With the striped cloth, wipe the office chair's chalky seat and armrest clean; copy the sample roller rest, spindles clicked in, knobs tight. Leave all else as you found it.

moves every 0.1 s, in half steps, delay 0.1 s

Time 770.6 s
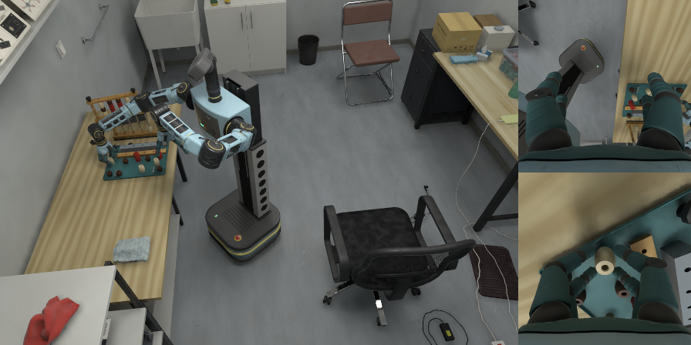C547 R263855617500600500539500592022t519481631i519519631m481520631r481481631e325787659 L382779550500600500400500492112t519566631i519434631m481434631r481566631e439740502

hold
hold
Rt500504500i500495500m500495500r500505500
hold
Rt500504500i500495500m500495500r500505500
Rt500504500i500494500m500495500r500506500
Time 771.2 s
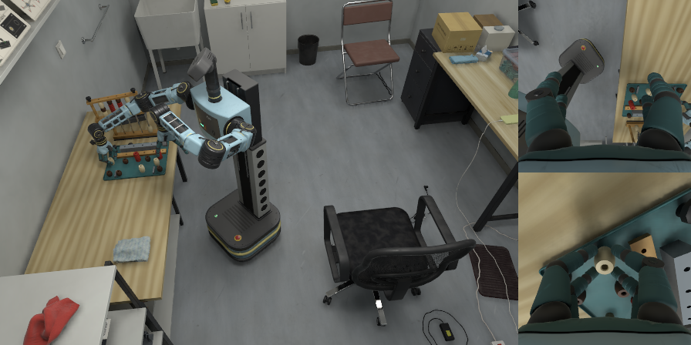C547 R263855617500600500539500592014t519485631i519515631m481515631r481486631e325787660 L382779550500600500400500492112t519566631i519434631m481434631r481566631e439740502

Rt500504500i500495500m500495500r500505500
Rt500504500i500499500m500495500r500501500
Rt500501499i500496498m500498499r500503498
Rt500504498i500491496m500494497r500508496
Rt500507497i500487495m500489495r500513495
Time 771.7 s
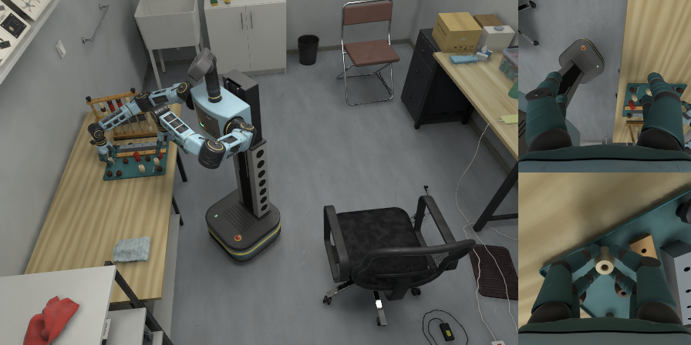C547 R263855617500600500539500592008t519487630i519512631m481512631r481488631e325787660 L382779550500600500400500492112t519566631i519434631m481434631r481566631e439740502

Rt500507497i500487494m500488495r500513495
R502488500i500488495m500490496
R502472500m500492496
R503448508
R506424523500502500500
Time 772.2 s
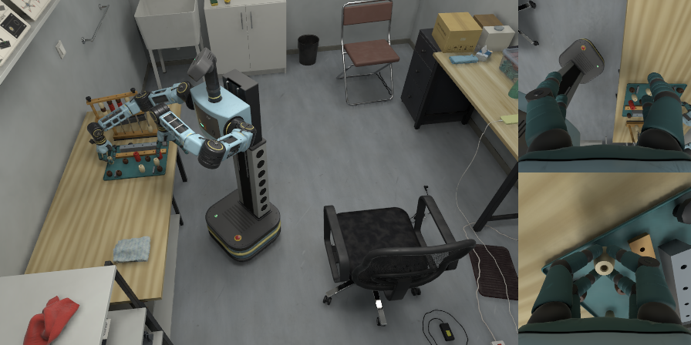C547 R262851617500600500539500592004t519490629i519510630m481508629r481490630e325786661 L382779550500600500400500492112t519566631i519434631m481434631r481566631e439740502

R508414547
R510420573
R510430593
R512436603
R511440605
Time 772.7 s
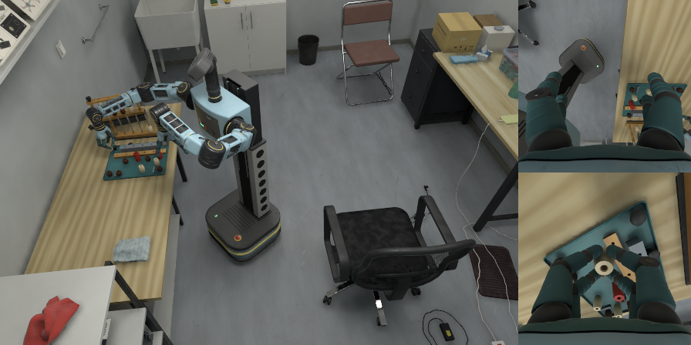C547 R264835633499600500540500592004t519490629i519510630m481508629r481490630e328778675 L382779550500600500400500492112t519566631i519434631m481434631r481566631e439740502

R513440605
R513438605
R513438605
R512438603
R512440603
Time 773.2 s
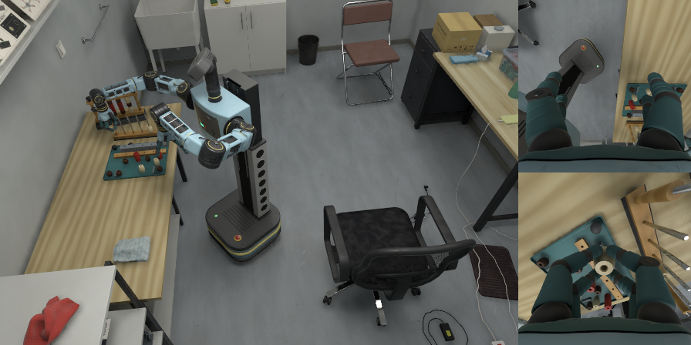C547 R266822656499600500540501592004t519490629i519510630m481508629r481490630e336771689 L382779550500600500400500492112t519566631i519434631m481434631r481566631e439740502

R512440603
R512440603
R511458589
R509494561
R508516531
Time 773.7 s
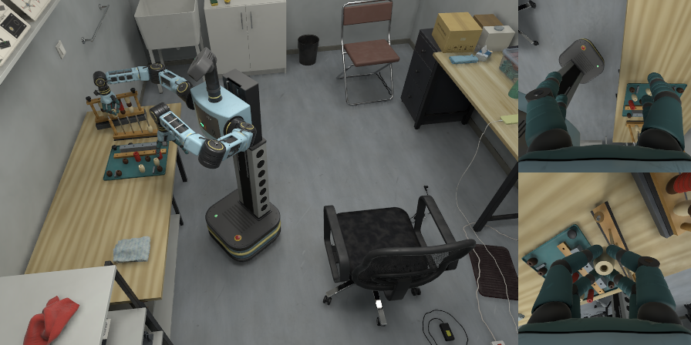C547 R268812676500600500540501592004t519490629i519510630m481508629r481490630e342765696 L382779550500600500400500492112t519566631i519434631m481434631r481566631e439740502

R503516512
R504506504500500500500
hold
hold
hold
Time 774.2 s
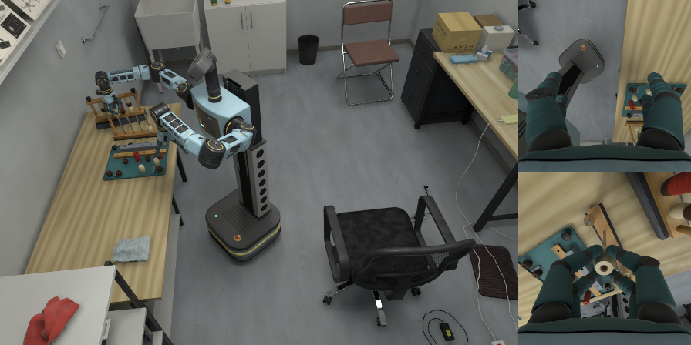C547 R268815678500600500540500592004t519490629i519510630m481508629r481490630e342765697 L382779550500600500400500492112t519566631i519434631m481434631r481566631e439740502

R502504500
R502510500
R502514500
R504518500
R504532500
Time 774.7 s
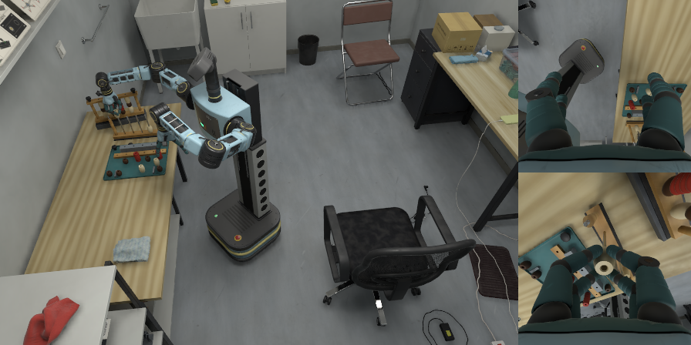C547 R268817678500600500540500592004t519490629i519510630m481508629r481490630e342765697 L382779550500600500400500492112t519566631i519434631m481434631r481566631e439740502

R504550500
R504570500
R502584500
R502590500
R502588500
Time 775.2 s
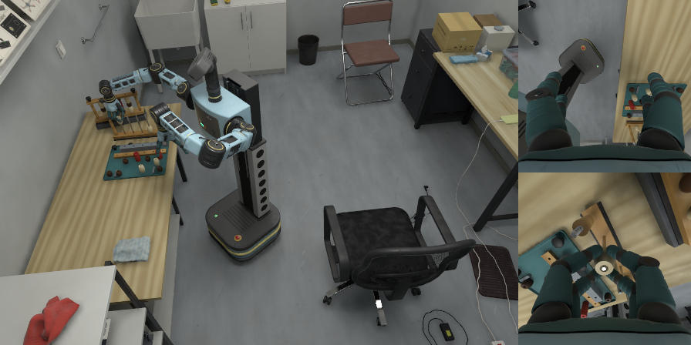C547 R268835678500600500540500592004t519490629i519510630m481508629r481490630e342767696 L382779550500600500400500492112t519566631i519434631m481434631r481566631e439740502

R504576498
R504558500
R504532500
hold
hold
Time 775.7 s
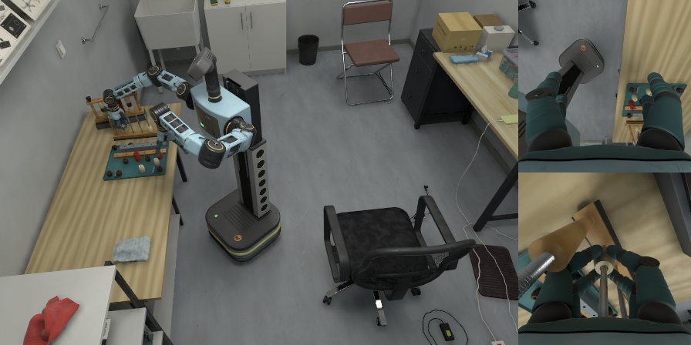C547 R268845678500600500540500592004t519490629i519510630m481508629r481490630e340770695 L382779550500600500400500492112t519566631i519434631m481434631r481566631e439740502

hold
hold
Rt499499500i500495498m500498499r500505498
Rt499490501i500507500m500510501r500493500
Rt499485502i500515501m500517502r500485501
Rt500485502i500517501m500518502r500483501
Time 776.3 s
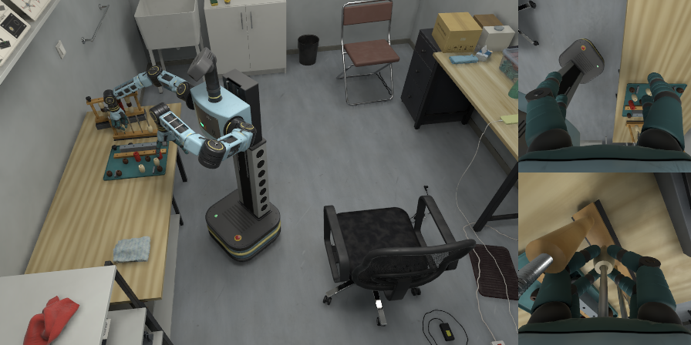C547 R268845678500600500540500592018t519482631i519515631m481516630r481484631e340770695 L382779550500600500400500492112t519566631i519434631m481434631r481566631e439740502

Rt500491501m500512501
Rt500497500i500506500m500505500r500494500
Ri500501500r500499500
hold
R504482500
R504462500
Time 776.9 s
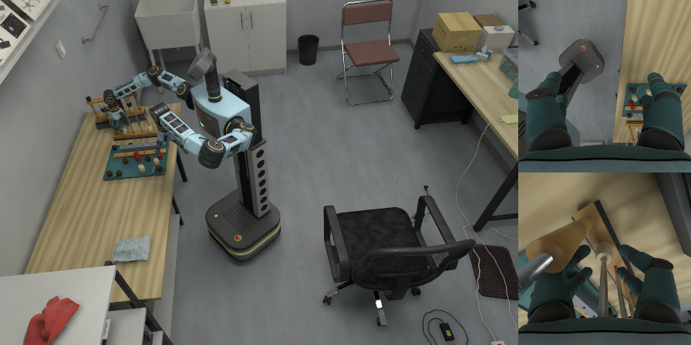C547 R268844678500600500540500592037t519473631i519527631m481526631r481473631e340769695 L382779550500600500400500492112t519566631i519434631m481434631r481566631e439740502

R502432500
R502408498
R504388496
R505382490
R509394465500500498500
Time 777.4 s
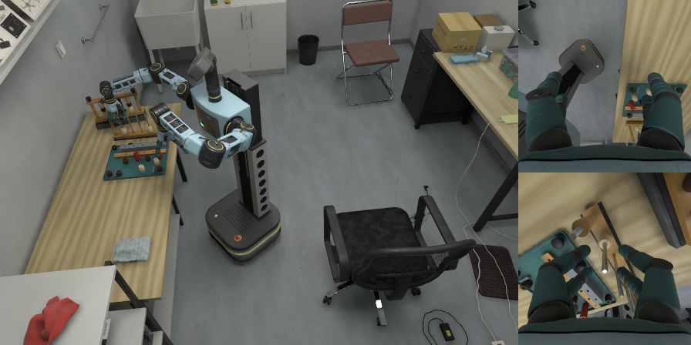C547 R268825677499600500540501592037t519473631i519526631m481526631r481474631e343766697 L382779550500600500400500492112t519566631i519434631m481434631r481566631e439740502

R516416433498500496500
R520452403497500492500
R521482387497500492500
R524508380497500492500
R524524382497500492500
